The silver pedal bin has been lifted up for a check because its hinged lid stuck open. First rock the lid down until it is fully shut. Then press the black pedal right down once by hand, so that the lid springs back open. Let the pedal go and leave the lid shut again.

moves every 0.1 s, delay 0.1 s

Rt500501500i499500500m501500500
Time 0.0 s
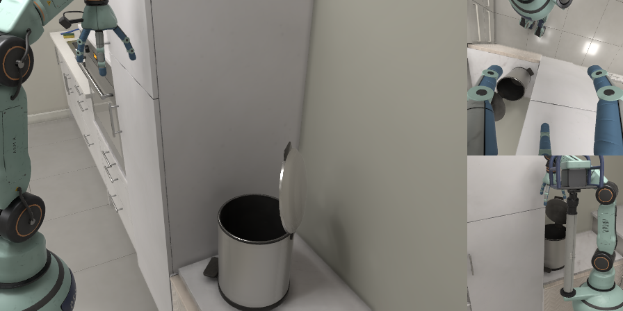C530 R415586531500600500481500598142t500418647i571541647m429541647e384562460

R500501496t500512500i490494500m510494500
R501503490
R506506480501499499500t500511499i491495499m509495499
R512510470501498498500t500507499i492495499m508495499
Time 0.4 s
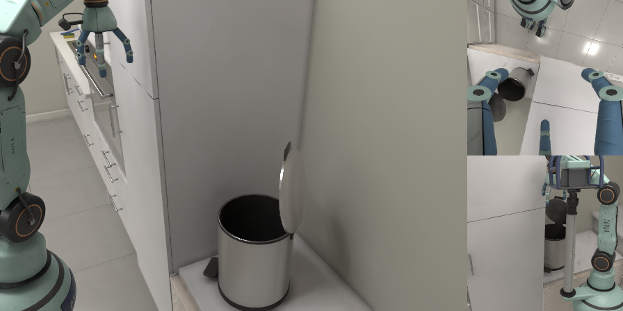C530 R416588526500600500480500598124t500430647i561535647m439535647e382562455

R522514466502497497500t500506500i497498500m503498500
R533518468502496496500t500505500i496498500m504498500
R541520474502496495500t500501501i490494501m510494501
R545520480502496495500t500499500i498499500m502499500
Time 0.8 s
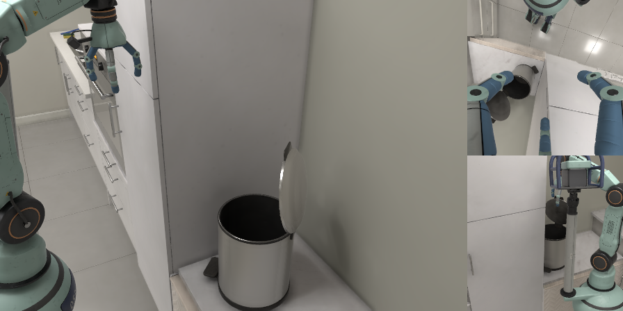C530 R429595513504600504475497597110t500436647i554531647m446531647e376561447

R547519485502495494500t500500501i497498500m503498500
R549519489502495494500t500502500i503502500m497502500
R550519492503495494500
R551519495503495493500
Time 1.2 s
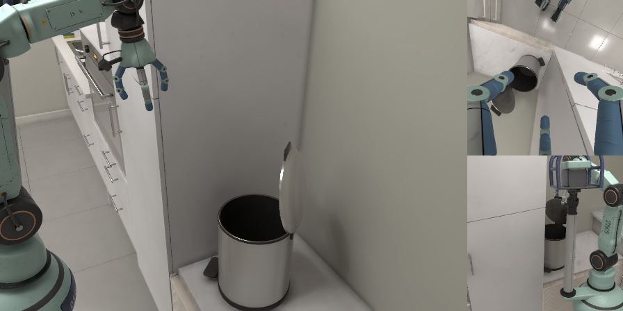C530 R450604508511599509467495594108t500437647i553531647m447531647e377561451

R551519497503494493500
R551519499503494493500
R552518502503495493500
R552518503503495493500
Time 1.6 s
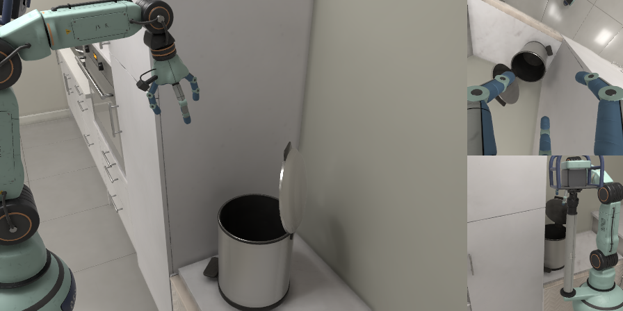C530 R473612508519597516459493591109t500438647i554531647m446531647e385562457

R551517504503494493500
R551517505503494494500
R552517508504495494500
R552518509503496494500
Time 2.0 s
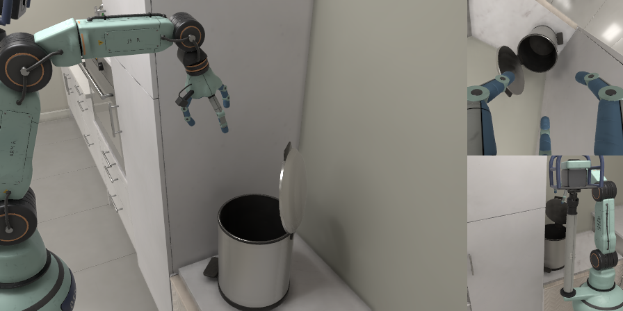C530 R495619511525594522451492587109t500438647i554531647m446531647e400567463

R551517510503496495500
R550516512503496495500
R550516514502497495500
R551516516502497496500
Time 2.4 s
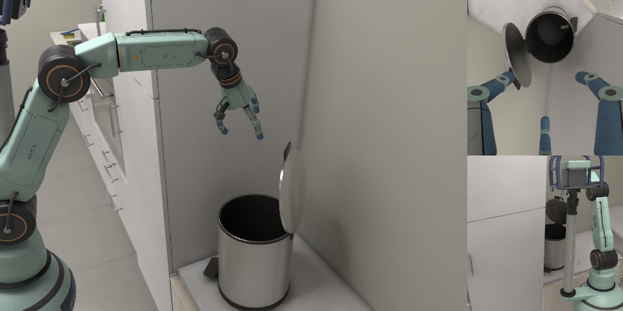C530 R517626516529592527446493584109t500438647i554531647m446531647e417576469

R548515517
R543514517
R533511515
R521507511
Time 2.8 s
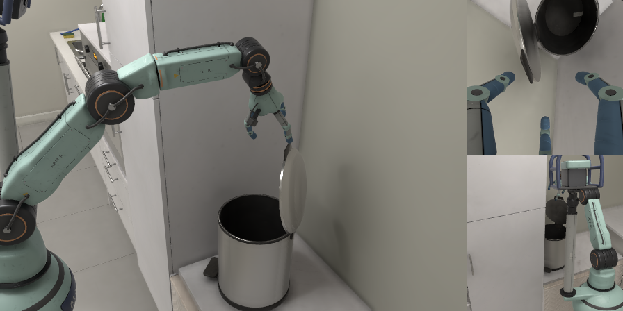C530 R535632523530591529444492583109t500438647i554531647m446531647e436593476

R511503506
hold
hold
hold
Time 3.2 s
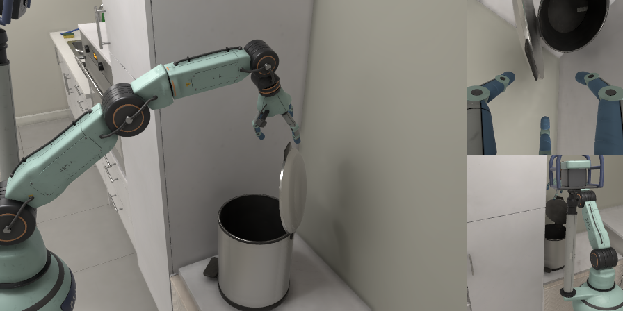C530 R538632524530591529444493583109t500438647i554531647m446531647e440598477

R500506502
R500513504
R498519505
R495522505t500507499i496498499m504498499
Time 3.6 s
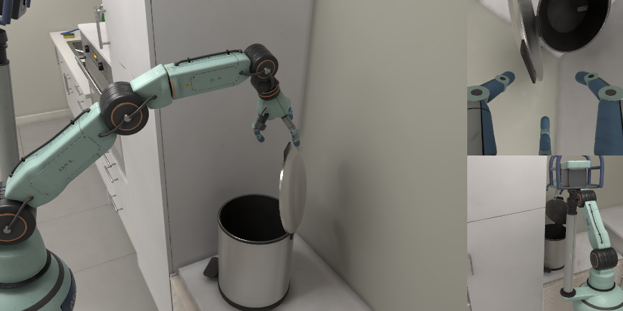C530 R537638526530591529444492583109t500438647i554531647m446531647e438596477

R489519506t500513499i491495499m509495499
R484516507t500512500i491495500m509495500
R478511508t500500501i489494500m511494500
R475507509t500491500i489494500m511494500
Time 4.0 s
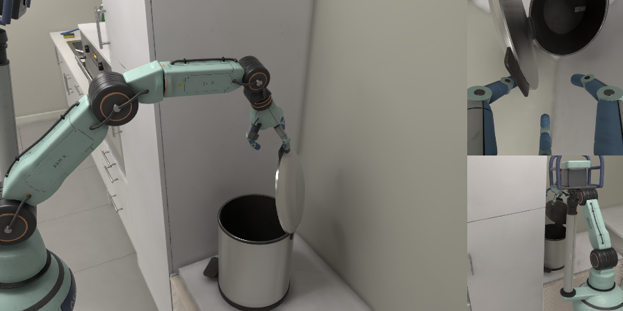C530 R531645529531591529444493583088t500449647i545526647m455526647e431588477

R471506511i490494500m510494500
R468508512i490494500m510494500
R467513513500501501500i490494500m510494500
R465519514499502502500i490494500m510494500
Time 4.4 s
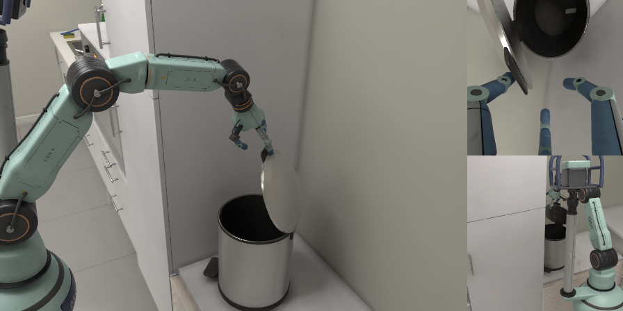C530 R517649533531591529445493583075t500439646i533519647m467519647e421580476

R463525516499503503500t500512500i494496498m506496498
R462528516499503504500t500509500i497498500m503498500
R462529510498504504500t500515500i498499500m502499500
R462529501498505505500t500512500
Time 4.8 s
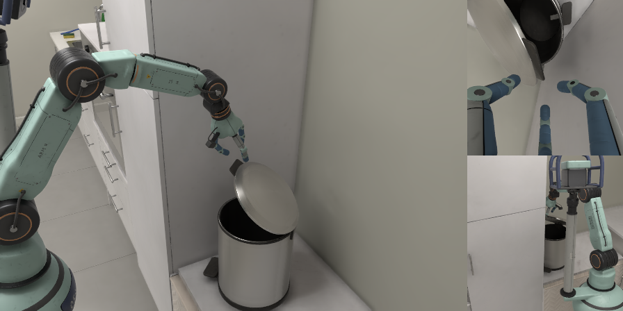C530 R500661539528593525450492586059t500449646i527515646m473515646e414576477

R462529490498505505500t500512500
R463529480498505505500t500512500
R465530474498505505500t500512500
R467531472498505505500t500506498i491495497m509495497
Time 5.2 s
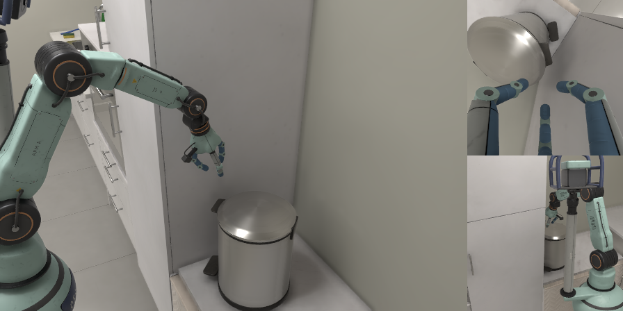C530 R484674531524595520457491590047t500465647i526515646m474515646e408572474

R470534473498504505500t500513495i480488491m520488491
R472536475499504504500t500503499i497498499m503498499
R475536478499504503500t500510498i493496497m507496497
R479531481498503503500t500497503i512507505m488507505
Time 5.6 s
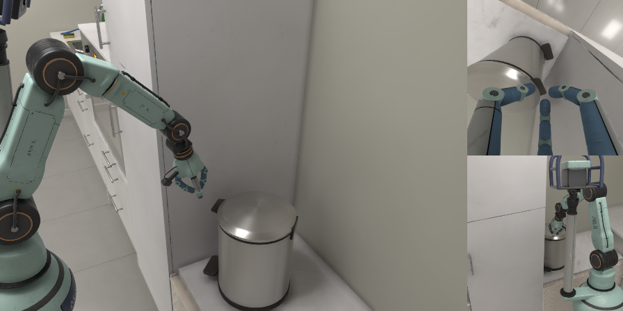C530 R472689520520597517464491593026t500474644i516509643m484509643e407571471

R486523487
R492515492
R496507497500500501500
hold
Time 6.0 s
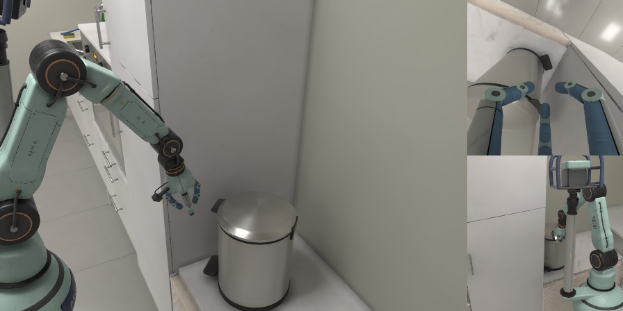C530 R467696516518597516465491593041t500471646i524514646m476514646e408571472

R500500500
hold
R500501500t500505500i495497500m505497500
R499505501t500511500i490494500m510494500
R498512501t500511500
R498525503t500512500i490494500m510494500
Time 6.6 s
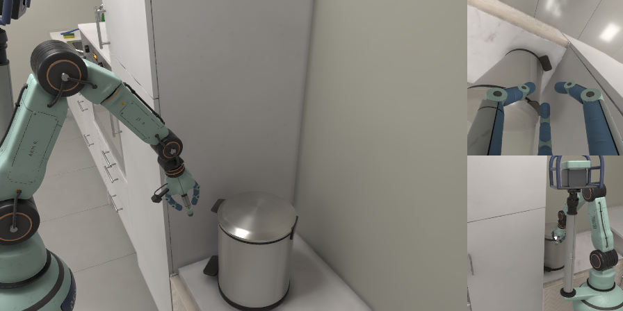C530 R467698516517597516465491593029t500478647i519511647m481511647e409572473

R498537506500499501500t500503499i497498499m503498499
R501545509500499500500t500509496i488493494m512493494
R504549511t500504500i496498500m504498500
R507550512502500498500t500502501i498499501m502499501
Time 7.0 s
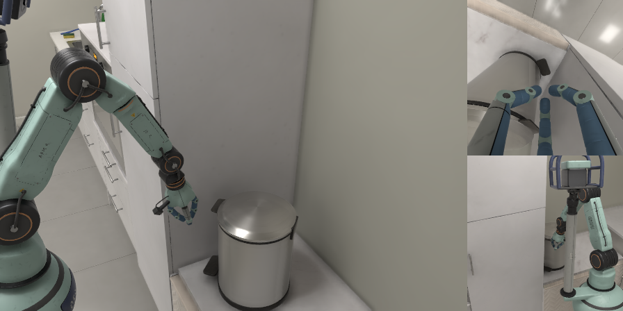C530 R467714519517597516464491593007t500487644i510505644m490505644e421582482

R510550512503500497500t500500502i501501503m499501503
R513548512503500496500t500504498i494497497m506497497
R515548513504500495500t500513493i483490489m517490489
R516547514504501494500t500503499i496497498m504497498
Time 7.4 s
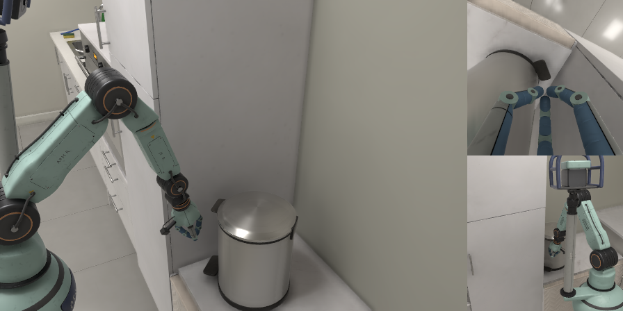C530 R472736524521596519464489592001t500490645i507504645m493504645e434598491

R516546513504501494500t500502500i497498499m503498499
R515542512504501494500t500499501i500501501m500501501
R514537511504501494500t500497502i502502502m498502502
R510527508503500495500t500499501
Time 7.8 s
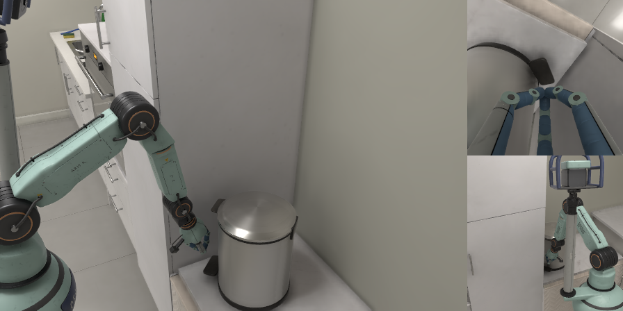C530 R478756530529593525464487592001t500491646i507504645m493504645e442616498

R506516504502500497500
R503507502
R501502500
hold
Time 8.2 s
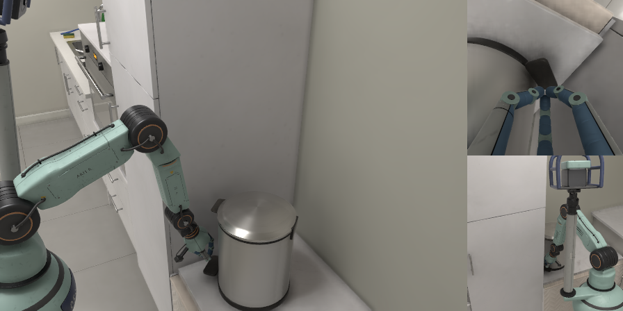C530 R481762532532591527463486592004t500490646i508505647m492505647e444621499

hold
R502505499
R504510499501501499500
R504515499
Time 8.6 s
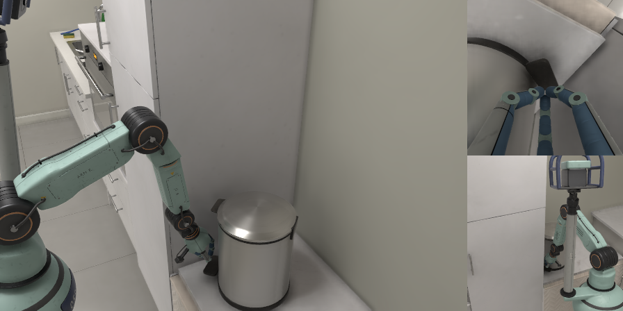C530 R482764532533591527464486592004t500490646i508505647m492505647e445623499

R503518498
R503517498
R502514499
R500513500
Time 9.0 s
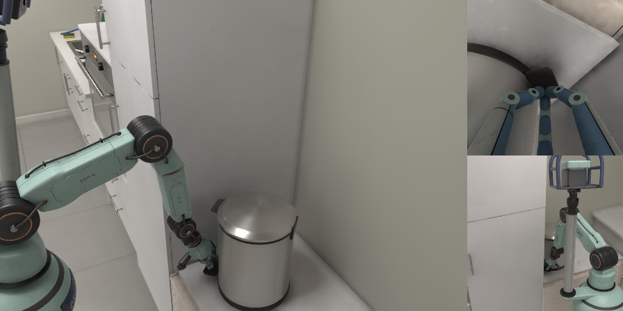C530 R483771531533590527464485592004t500490646i508505647m492505647e447630500

R500512500
R500512500
R499516500t500498501i503500501
R499520501
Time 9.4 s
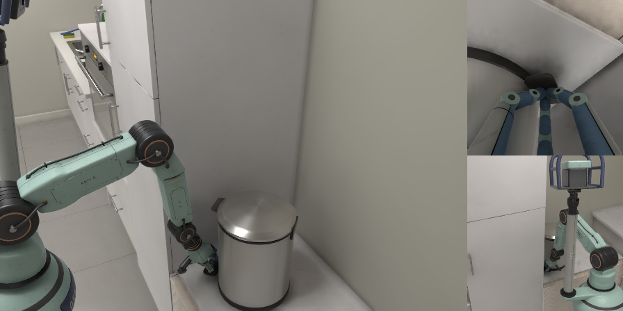C530 R483774531534590528464485592001t500493644i505506645m491505647e448633500

R499522501t500495503i505499502
R499523501t500494504i506499503
R499523501t500493505i507499503
R499521501500499501500t500492505i508499503
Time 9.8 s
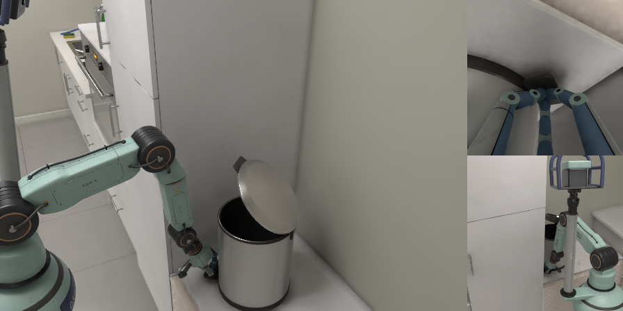C530 R483779531534590527464486592001t500494644i506506645m491505647e449638500

R498519501t500491506
R498516501t500490506i509499504
Rt500488506
Rt500487507i510498505
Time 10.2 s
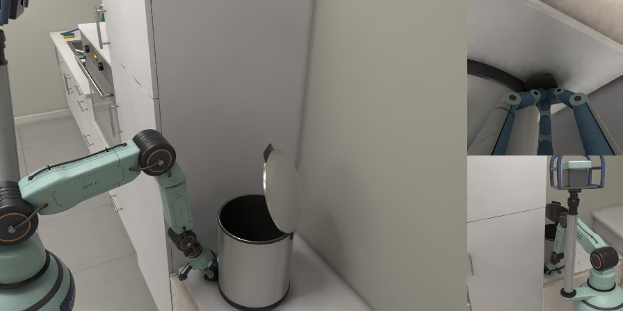C530 R484780531534590528463485592001t500494644i506506645m491506647e449639500

Rt500486508i511498505
R498515501t500485508
R498511501t500484508i512498505
R498505501t500483507i513498504
R499496500t500483507i513498504
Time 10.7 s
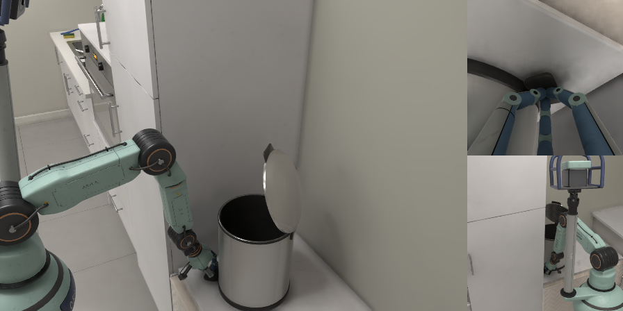C530 R483779531534590528463485592002t500492646i508504646m491506647e449638501

R500487499t500483506
R500480499
R499477500t500492500i499504499m496502500
R498476500500500499500t500503497i496504497
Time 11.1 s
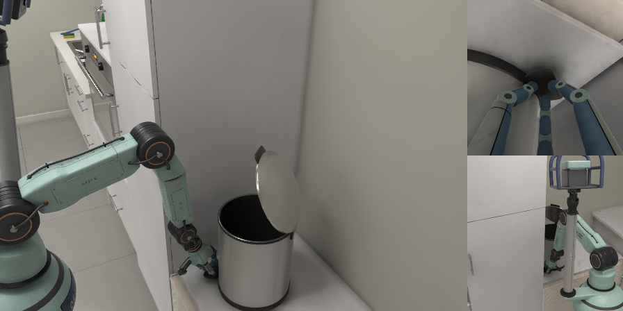C530 R483772531533590528463485592020t500475652i518504650m491506647e447631499

R496475498t500508495i495504497m496502500
R494472496500499500500t500510496
R491469494t500501498i503503500m495503500
R487464490500500501500t500486499i514508500m485508500
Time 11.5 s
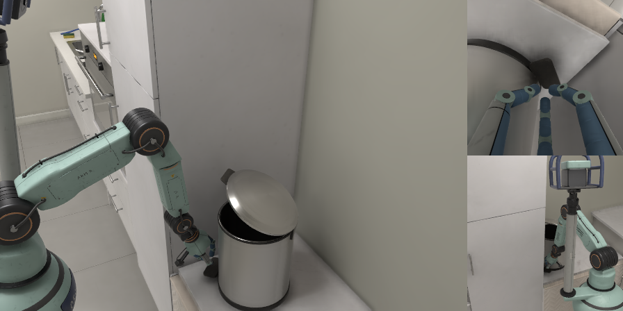C530 R480760529534590528463485592016t500483647i514508647m487508647e444619497

R483458487t500496499i504503500m495503500
R481455484t500488500i511507500m488507500
R480456483499500501500t500497500i504503500m496502500
R481461484t500484500i514508500m486508500
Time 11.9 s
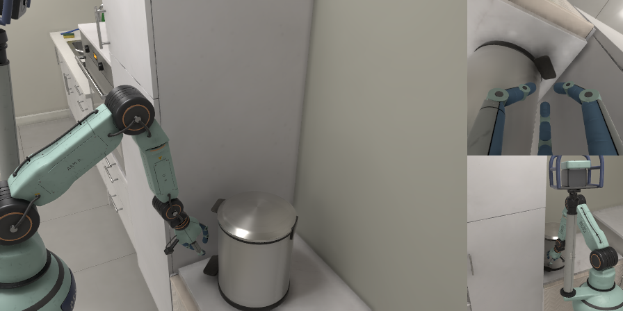C530 R472741523533590528463485592042t500471647i524514647m475514647e436600490

R483466486500501500500t500497500i504502500m496502500
R488476489t500487500i512507500m488507500
R493486493t500480500i518510500m482511500
R497494497t500469500i528516500m472516500
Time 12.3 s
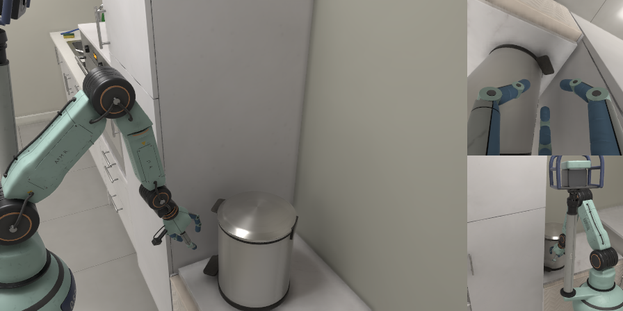C530 R467729518533590527464485592070t500457647i537521647m463521647e428589485

Rt500464499i533519499m467519499
Rt500475500i522513500m478513500
Rt500485499i515509498m485509498
Rt500494499
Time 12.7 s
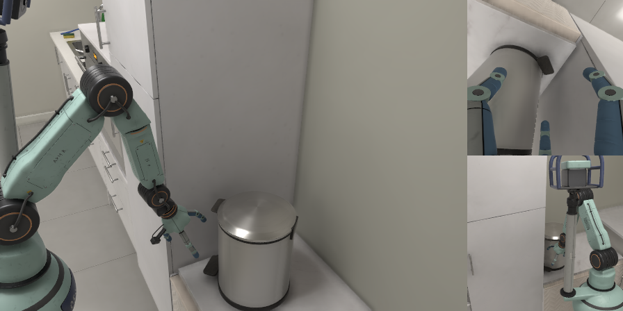C530 R467729518533590527464485592141t500421647i568539647m432539647e428589485

Rt500496499i503502499
Rt500498500
hold
hold
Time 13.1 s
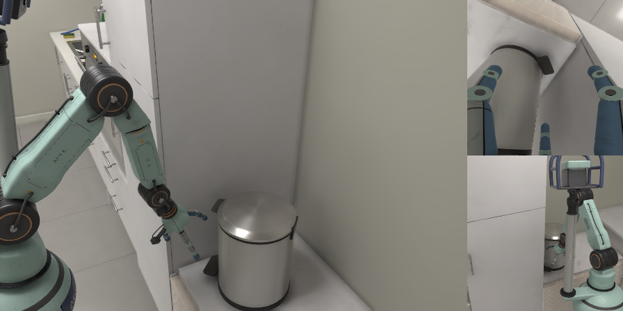C530 R467729518533590527464485592142t500418647i571541646m429541646e428589485

hold
hold
hold
hold
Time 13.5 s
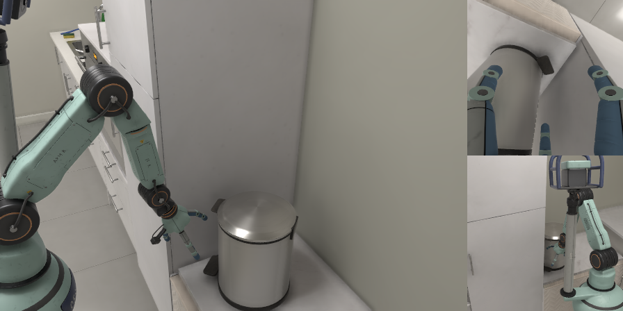C530 R467729518533590527464485592142t500418647i571541646m429541646e428589485

hold
hold
hold
hold
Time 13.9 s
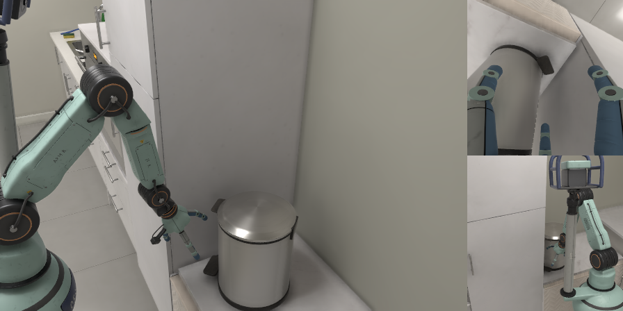C530 R467729518533590527464485592142t500418647i571541646m429541646e428589485

done
